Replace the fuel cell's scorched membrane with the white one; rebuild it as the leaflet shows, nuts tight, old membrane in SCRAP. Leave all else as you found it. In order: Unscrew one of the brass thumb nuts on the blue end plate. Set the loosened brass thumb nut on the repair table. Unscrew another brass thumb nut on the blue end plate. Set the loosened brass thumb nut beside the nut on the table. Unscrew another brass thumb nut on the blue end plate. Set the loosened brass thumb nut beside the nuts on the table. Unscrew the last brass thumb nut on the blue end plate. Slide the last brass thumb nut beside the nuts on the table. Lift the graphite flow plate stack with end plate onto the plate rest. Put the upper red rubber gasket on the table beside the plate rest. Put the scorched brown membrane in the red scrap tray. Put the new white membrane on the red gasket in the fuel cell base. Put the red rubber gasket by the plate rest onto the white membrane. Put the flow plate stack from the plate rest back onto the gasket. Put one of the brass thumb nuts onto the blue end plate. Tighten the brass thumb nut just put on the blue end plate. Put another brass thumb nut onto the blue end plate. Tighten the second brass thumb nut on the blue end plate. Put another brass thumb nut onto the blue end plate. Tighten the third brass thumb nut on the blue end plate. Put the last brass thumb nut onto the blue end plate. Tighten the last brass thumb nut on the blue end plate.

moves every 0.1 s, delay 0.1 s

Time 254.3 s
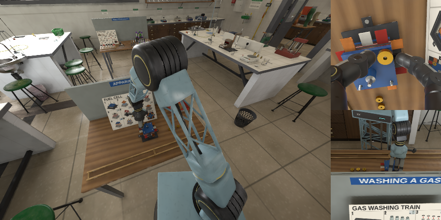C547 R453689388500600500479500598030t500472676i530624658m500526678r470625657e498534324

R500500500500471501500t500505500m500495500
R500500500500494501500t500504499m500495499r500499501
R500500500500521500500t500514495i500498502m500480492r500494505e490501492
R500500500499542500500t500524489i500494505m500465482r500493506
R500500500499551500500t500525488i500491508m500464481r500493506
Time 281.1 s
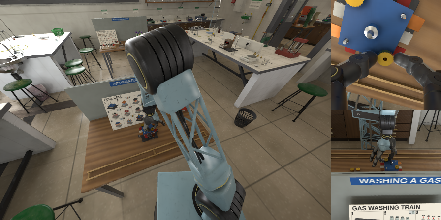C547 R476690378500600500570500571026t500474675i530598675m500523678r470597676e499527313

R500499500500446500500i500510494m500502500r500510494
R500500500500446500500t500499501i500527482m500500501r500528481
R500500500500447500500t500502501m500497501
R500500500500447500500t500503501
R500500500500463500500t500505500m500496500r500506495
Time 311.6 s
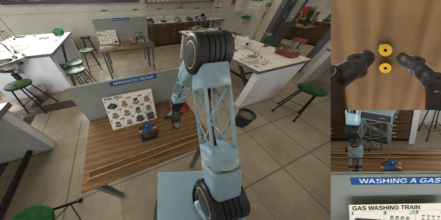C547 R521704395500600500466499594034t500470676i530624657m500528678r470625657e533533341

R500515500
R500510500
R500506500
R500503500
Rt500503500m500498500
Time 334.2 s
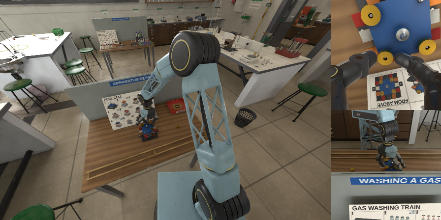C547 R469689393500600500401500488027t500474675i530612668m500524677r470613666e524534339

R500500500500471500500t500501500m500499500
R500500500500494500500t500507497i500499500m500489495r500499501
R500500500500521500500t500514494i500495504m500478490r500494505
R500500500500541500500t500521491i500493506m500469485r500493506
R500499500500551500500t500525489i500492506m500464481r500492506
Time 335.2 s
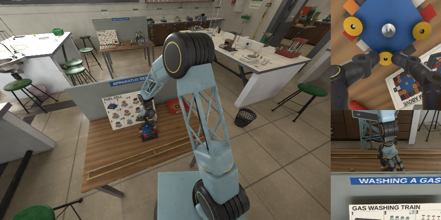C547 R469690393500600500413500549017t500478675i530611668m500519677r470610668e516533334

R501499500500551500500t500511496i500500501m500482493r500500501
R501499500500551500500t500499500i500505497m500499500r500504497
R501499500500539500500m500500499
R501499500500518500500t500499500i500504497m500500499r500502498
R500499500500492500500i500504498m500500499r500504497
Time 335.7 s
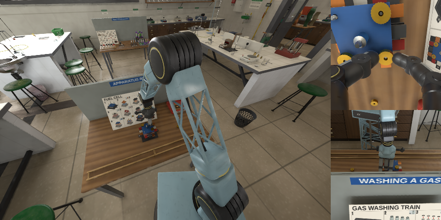C547 R470690394500600499484501599021t500477675i530607671m500521677r470606671e507532328

R500499499501468499500t500499500i500506496m500501500r500500499
R500500499501453500500t500498500i500505496m500501500
R500500500500448500500i500501499m500501500r500500499
R500500500500448500500r500504497
R500500500500449500500r500508495
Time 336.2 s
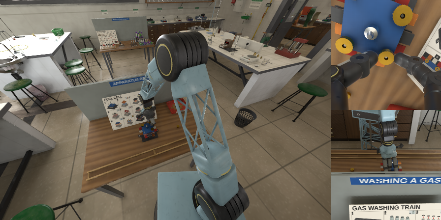C547 R470689393500600500441500581025t500475675i530611668m500523677r470600675e513532332

R500500499500449500500t500499500i500505496m500501500r500515490
R500500500500449500500t500498501i500509493m500502501r500523484
R500500500500449500500t500501501i500513489m500500501r500522483
R500500500500449500500t500504501m500497501
R500500500500453500500i500506495e516505511
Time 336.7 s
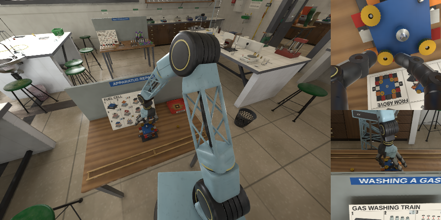C547 R469689393500600500401500489027t500473676i530619662m500524678r470615665e524534339

R500500500500471500500t500503499m500495499
R500500500500494500500t500512495i500496503m500482493r500503498
R500500500499521500500t500521491i500493506m500470486r500499501
R500500500499541500500t500521491i500493506m500470486r500494504
R500499500500550500500t500522491i500492506m500468485r500491507
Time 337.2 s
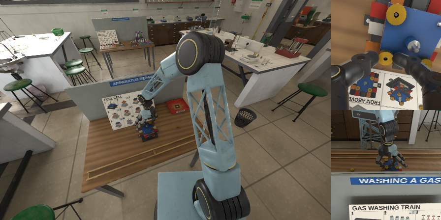C547 R469690393500600500409500458019t500477675i530621660m500520677r470620661e527535341

R500499500500552500500i500492506m500469485r500492506
R500499500500552500500i500492506r500492505
R500499500500551500500t500520492i500492505m500470486r500494504
R500499500500551500500t500519492i500492505m500471486r500495503
R501499500500551500500t500518493i500492505m500472488r500494503
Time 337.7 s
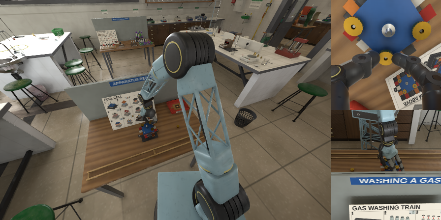C547 R469690393500600499409500541018t500478675i530611667m500519677r470609669e517533334

R501499500500551499500t500509497i500499501m500486495r500498501
R501499500500551499500t500499500i500505497m500499500r500502499
R501499500501540500500m500500499
R501499500501519500500t500499500m500500499
R500500500500492500500m500500499
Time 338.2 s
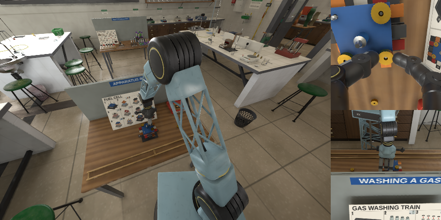C547 R470689393500600500484500599021t500477675i530608669m500521678r470607671e507532328

R500500500500467500500t500499500m500501500
R500500500500453500500t500497500m500503500
R501500500500448500500t500497499
R500500500500448500500t500497499
R500500499500449500500t500498500i500505497r500506496
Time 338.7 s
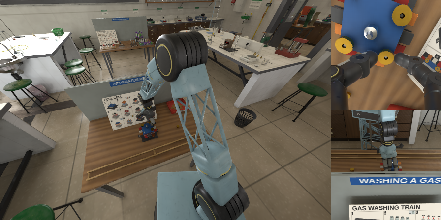C547 R469689393500600500434500575026t500474675i530610668m500524677r470607670e513532332

R500500499500449500500i500510493m500501501r500511492
R500500500500449500500t500499501i500511492
R500500500500449500500t500500501i500510492m500500501r500513490
R500500500500449500500t500504501m500496500
R500500500500452500500m500495500
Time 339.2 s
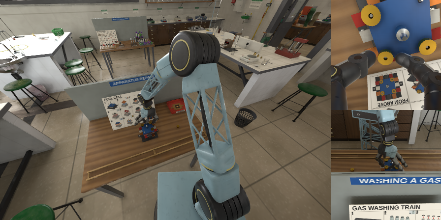C547 R469689393500600500401500489030t500472676i530621660m500525678r470619662e524534338

R500500500500470500500t500505500m500495500
Rt500504498m500494498r500501499
Rt500514495i500497502m500478491r500498501
Rt500523489i500493506m500465482r500494505
R500499500499504500500t500524489i500493506m500466482r500492507
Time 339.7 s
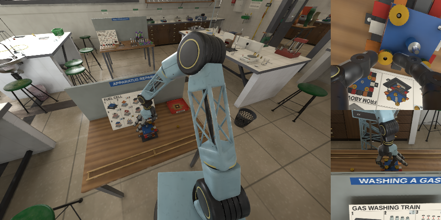C547 R469689393500600500416500446021t500476676i530624658m500520677r470622659e529535342

R500499500500521500500t500525490i500492506m500466483r500493505
R500499500500541500500t500519493i500492506m500473488r500493505
R500499500500550500500t500513496i500492506m500481493r500492505e477494485
R500499501500552500500t500515495i500492505m500478491r500492505
R500499500500552500500t500517494i500492505m500474489
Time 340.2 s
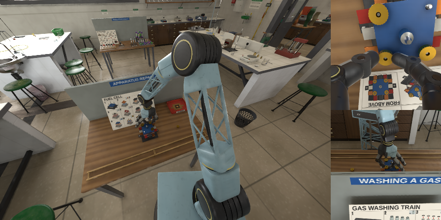C547 R469690393500600500400500493019t500477675i530612667m500519677r470610669e523534338

R501500500500552500500t500520492i500492505m500471486r500495503
R501499500500551500500t500521491i500492505m500469485r500496502
R501499500500551500500t500519493m500471487
R501500500500551500500t500509497i500499500m500486495r500499500
R501499500500552500500t500499500i500505497m500499500r500503499
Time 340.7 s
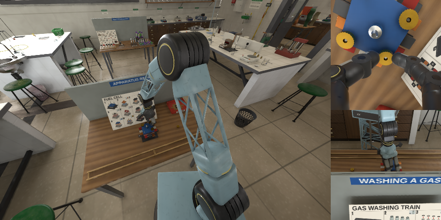C547 R469690393500600499437500578018t500478675i530601674m500520677r470601674e512532331

R501499500500540499500m500501500
R501500500500518499500t500499500i500504498r500502499
R501500500501492500500t500499500
R501500500501468500500t500498500m500500499
R500500500500453500500t500496500m500502500
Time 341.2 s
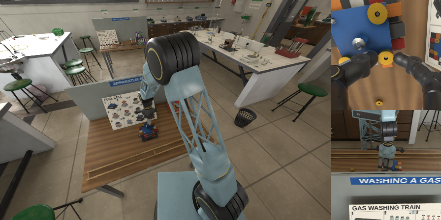C547 R470689393500600500482500598023t500476676i530606671m500522678r470604673e507532328

R500500500500448500500t500498500
R500500500500448500500m500502500
R500499499500449500500t500499500i500509494m500502500r500510493
R500500500500449500500i500510493r500511492
R500500500500449500500i500512491r500513491
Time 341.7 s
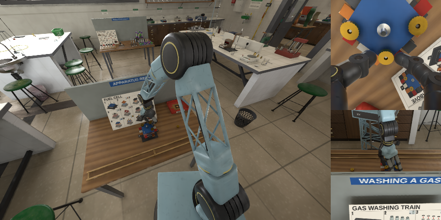C547 R469689393500600500411500545028t500473676i530607671m500524678r470606671e517533334

R500500500499449500500t500502500i500513489m500498500r500514489
R500500500499449500500t500505500m500496500
R500500500500453500500
R500500499500471500500t500504500m500496500
R500500499500494500500t500508497i500499502m500488496r500498501
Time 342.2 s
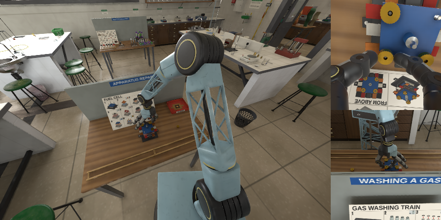C547 R469689393500600500411500454023t500476676i530624657m500522678r470624658e528535341

R500500500500521500500t500518493i500496504m500472488r500493506
R500500500500541500500t500525488i500493506m500463480r500493506
R500500500500550500500t500523490i500492506m500466483r500492506
R500500500500552500500t500521491i500492506m500469485r500492506
R500499500500552500500t500520492i500492506r500492506
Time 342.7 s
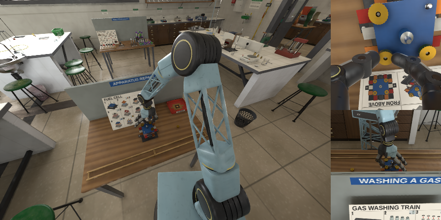C547 R469690393501600500400500493017t500479675i530618662m500519677r470617663e523534338

R501500500500552500500i500492505m500470486r500492505
R501500500500551500500t500519492i500492505r500492505
R501500500500551500500t500518493i500492505m500472487r500492505
R501500500501551500500t500508497i500499501m500486495r500499501
R501500500501551500500t500499500i500505497m500499500r500505497e477499484
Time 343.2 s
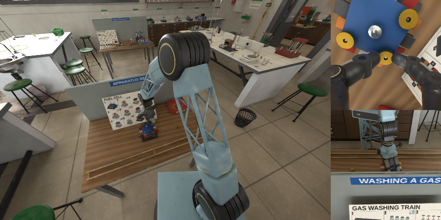C547 R469689393500600499438501578017t500479675i530607670m500519677r470605671e513532332

R501500500500539500500m500500499
R501500500500518500500t500499500m500500499
R501500500500492500500t500499500m500500499
R500500500500468500500t500498500
R500500500500453500500t500497500m500502500
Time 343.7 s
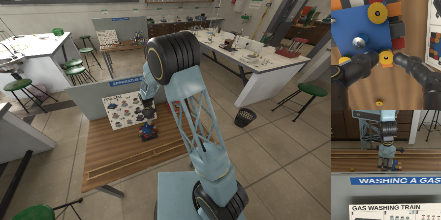C547 R470689393500600500481500598021t500477675i530611667m500522677r470610668e507532328

R500500500500448500500t500497500
R500500499500448500500t500497500
R500500500500449500500t500499500i500502499m500501500r500502499
R500500500500449500500t500499500i500507495m500501500r500508494
R500500500500449500500i500509493m500502501r500510492
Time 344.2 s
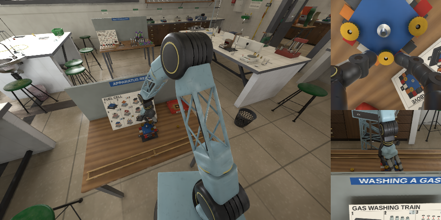C547 R469689393500600500410500545027t500473675i530612667m500524677r470611668e517533334

R500500500500449500500t500500501i500511491m500499501r500512490
R500500500500449500500t500503501m500496501
R500500500500453500500m500495500
R500500500500471500500t500504500
R500500500500494500500t500505498i500499500m500491497r500500501
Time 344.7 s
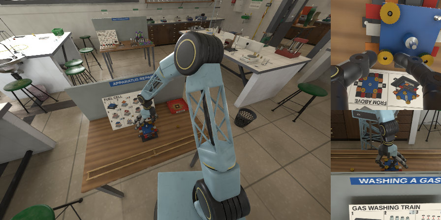C547 R469689393501600500408501461025t500474676i530624658m500523678r470623658e528535341

R500500500500521500500t500516494i500494505m500475489r500495504
R500500500500541500500t500524489i500493506m500462480r500493506
R500499500500551501500t500522490i500492506m500465482r500493506
R501499500500552501500t500522491i500492506m500467484r500492506
R501499500500552500500t500520492i500492506r500492506
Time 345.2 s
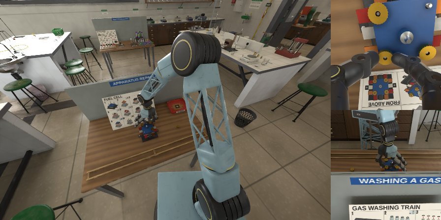C547 R469689393500600500400500494017t500478675i530618662m500518677r470619662e523534338

R501501500500551500500i500492505m500469485r500492506
R502505499499551500500t500509497i500492505m500478490r500492505
R503505498499551500500t500506498i500492505m500483492r500492505
R502505498499551499500t500503499i500498502m500486494r500497502
R502505498500551499500t500496502i500508495m500498499r500508495
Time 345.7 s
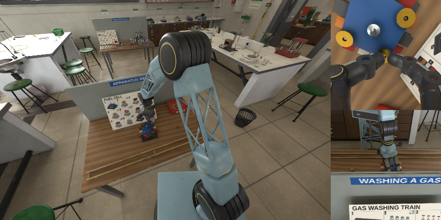C547 R469688394499600500438500578003t500486672i530606670m500513675r470607670e513532331

R502505498500540499500t500488503i500516489m500510502r500516489
R501505498500519499500t500486504i500516489m500513503r500514489
R501505498500492500500t500483505i500512490m500515504r500511491
R500505497500467500500t500481505m500509502
R501505497500452499500t500480506i500503497m500503501
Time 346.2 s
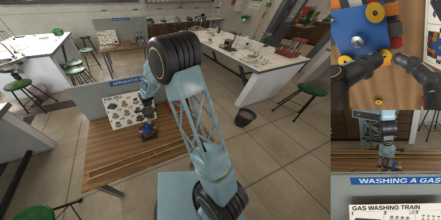C547 R469688394500600500482500598016t500484672i530622659m500524678r470619662e508532328

R500503499500448500500t500489503i500503497r500505496
R500499500500448500500t500500501i500503497e518501512
R501499500500448500500t500505499i500503497r500502498
R500500500500449500500i500503497
R501500500500449500500i500503497
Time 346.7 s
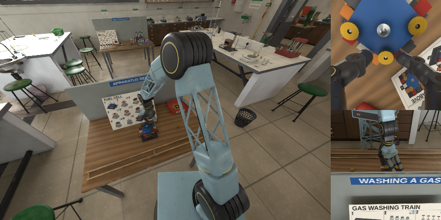C547 R469689393500600500410500544035t500468677i530619662m500527679r470625657e517532334

R500500500500449500500t500504499i500506495m500497499
R500500499500449500500t500506500m500494500
R500500500500453500500
R500500500500470500500t500505500m500495500
Rt500505499i500501499m500493498r500499501
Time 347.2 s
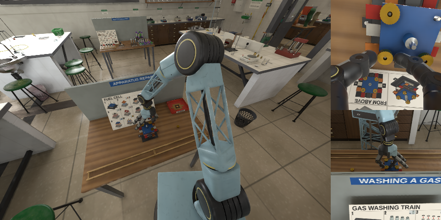C547 R469689393500600500411500454024t500475676i530623658m500522679r470625657e528535341

Rt500512496i500497502m500482493r500495505
Rt500519492i500493506m500472487r500493506
Rt500517493i500493506m500476489r500493506
Rt500518493i500492506m500475489r500490507
R500500500500503500500t500519493i500492506m500473488r500493505
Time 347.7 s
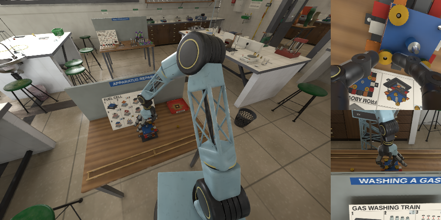C547 R469689393500600500416500446019t500477675i530619662m500519678r470617664e529535342

R500500500500521500500t500520492i500492506m500471487r500495504
R500500500500541500500i500492505
R500500500500550500500i500492505r500501499
R500501501500552500500t500516494m500475489
R501504500499552500500t500511496i500494503m500482493r500499500
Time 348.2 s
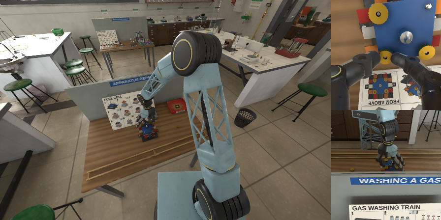C547 R469689393500600500400501492011t500481674i530607671m500515676r470608670e523533338

R503505500499552500500t500504499i500494503m500487495r500496502
R503505500500553500500t500500501i500494503m500494498r500494503
R503505499500553500500t500497501i500494503m500497499r500493504
R503506499500553500500t500496502i500496502m500499500
R503506499500552500500t500495502i500501499m500501501r500498501
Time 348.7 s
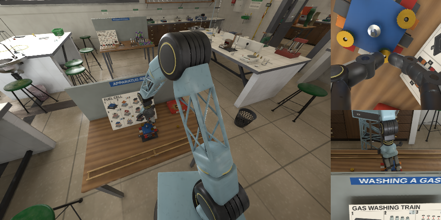C547 R469688394500600500437500578005t500486673i530599675m500514676r470602673e513532331

R502506498500541499500t500494503i500505497m500503502r500502498
R501506498500521499500t500490503i500515491m500506502r500512492
Rt500487503i500520488m500511502r500520486
R502506498499501500500t500486503i500519487m500513502r500520487
Rt500484504i500514489m500511502r500515489
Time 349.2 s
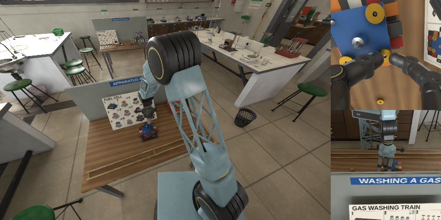C547 R469688394500600501489499599010t500484672i530610668m500517676r470610668e507532327

Rt500483504m500505501
R500501500t500492502i500506494
R500496500t500499500
R500491500t500502500
R506488500500496500500
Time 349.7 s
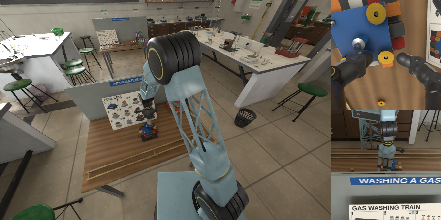C547 R469689393500600500489500599036t500468676i530619662m500527678r470624657e507532327

R515489501500490500500
R527494503500485500500
R538500504500483500500
R545506504500483500500
R547510504500483500500
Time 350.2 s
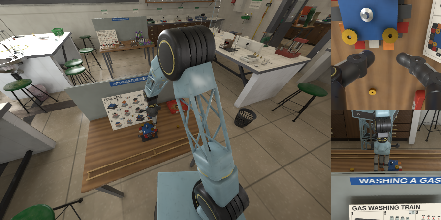C547 R480685394500600500470500595034t500470676i530619662m500527678r470624657e515528327

R546512504500484500500
R546513504500484500500
R546514504500484500500
R545514504500484500500
R544515504500484499500
